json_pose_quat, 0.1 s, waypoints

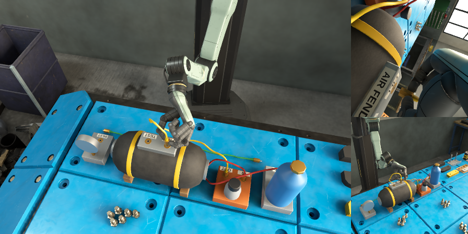R 733 -282 1033, 68 -63 -38, 65 75 -10, 3, tips 25 40 128, 24 69 131, 8 54 76, -14 51 67. Base. Camera 1201 -238 1790, -60 -1 -80, 2 100 -3
{"arm": {"position": [0.733, -0.282, 1.033], "rotation": [0.506, 0.263, 0.788, -0.231], "gripper": 0.003, "thumb": [0.025, 0.040, 0.128], "index": [0.024, 0.069, 0.131], "middle": [0.008, 0.054, 0.076], "ring": [-0.014, 0.051, 0.067]}, "base": [0.000, 0.000, 0.000]}

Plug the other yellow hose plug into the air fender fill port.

{"arm": {"position": [0.732, -0.283, 1.029], "rotation": [0.516, 0.266, 0.782, -0.227], "gripper": 0.000, "thumb": [0.025, 0.047, 0.125], "index": [0.025, 0.062, 0.128]}, "base": [0.000, 0.000, -0.001]}
